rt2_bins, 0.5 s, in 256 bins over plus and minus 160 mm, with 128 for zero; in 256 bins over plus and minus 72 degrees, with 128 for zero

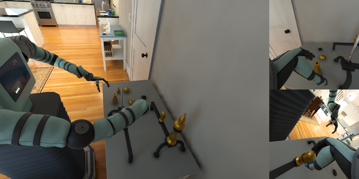R 520 -101 934, 0 1 -100, -43 90 1, 38, tips 12 14 104, 18 64 105, 4 65 105. L 425 205 950, 32 -56 -77, -87 -50 0, 73, tips 13 3 105, 18 -82 106, 3 -82 106. Base. Camera 401 -538 1552, 27 72 -64, 95 -30 6

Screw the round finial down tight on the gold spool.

0 128 128 128 128 128 129 139 128 129 128 128 127 128 128 127 128 128 128 128 128 128 128 26 128 128 128 128 128 128 128 128 128 128 128 128
